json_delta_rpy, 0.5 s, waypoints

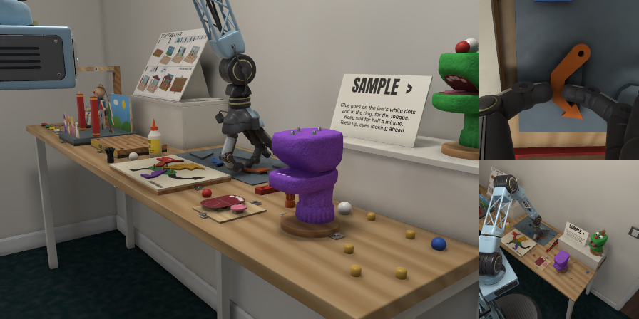R 597 385 14, 9 4 -99, 92 37 10, 10, tips 0 -20 158, 30 118 163, 0 14 160, -30 121 161. Camera 186 -746 313, 32 92 -22, 94 -33 -1

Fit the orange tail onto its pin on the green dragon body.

{"arm": {"position": {"x": -24.7, "y": -3.5, "z": 29.6}, "rotation": {"roll": 0.0, "pitch": 0.0, "yaw": 1.0}, "grip": 0.00, "thumb": {"thumb_x": 0.0, "thumb_y": 2.3, "thumb_z": -0.8}, "index": {"index_x": 0.0, "index_y": -0.3, "index_z": 0.4}, "middle": {"middle_x": 0.0, "middle_y": -2.8, "middle_z": -1.2}, "ring": {"ring_x": 0.0, "ring_y": -0.6, "ring_z": 0.8}}}
